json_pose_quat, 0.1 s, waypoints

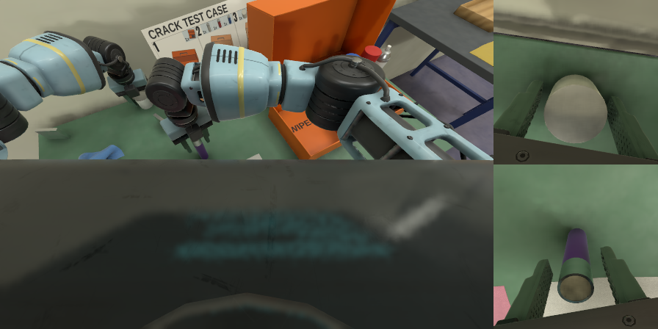R 388 150 90, 0 2 -100, 59 -81 -2, 52. L 631 415 20, 16 8 -98, 39 -92 -1, 67. Base. Head 0 66. Camera 126 0 521, 41 0 -91, 0 -100 0
{"right": {"position": [0.388, 0.150, 0.090], "rotation": [0.010, -0.950, -0.311, -0.005], "gripper": 0.052}, "left": {"position": [0.631, 0.415, 0.020], "rotation": [0.021, -0.976, -0.199, -0.087], "gripper": 0.067}, "base": [0.000, 0.000, 0.000], "head": [0.001, 1.153]}

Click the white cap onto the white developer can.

{"right": {"rotation": [0.005, -0.952, -0.307, -0.005]}, "left": {"position": [0.631, 0.414, 0.020], "rotation": [0.021, -0.976, -0.202, -0.081], "gripper": 0.064}, "head": [0.004, 1.150]}
